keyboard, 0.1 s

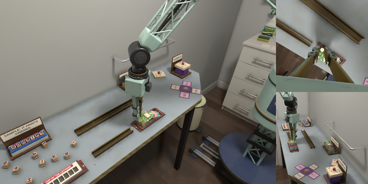R 4 664 707, -1 100 0, 36 0 93, 21. Camera 726, 1 59 81, 100 -1 0

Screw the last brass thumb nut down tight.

> q9
